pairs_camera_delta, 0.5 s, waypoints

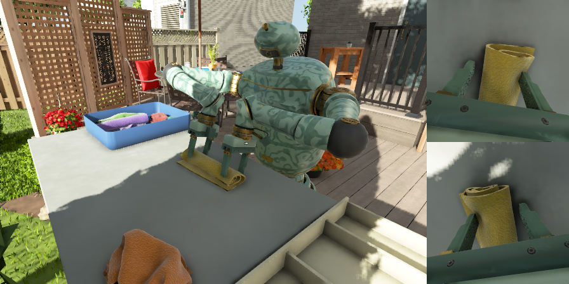R -58 45 925, -25 95 21, 68 2 73, 66. L 63 98 805, -21 95 21, -73 -1 -68, 71. Base. Camera 1232, 1 -92 -39

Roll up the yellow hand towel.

R: position x=-6 y=+6 z=-2 rotation rx=-1.9 ry=-0.9 rz=+2.0 grip=-25 | L: position x=-6 y=+6 z=-3 rotation rx=-2.1 ry=-0.9 rz=+2.0 grip=-27 | base forward=+0 left=+0 turn_left=+0.0
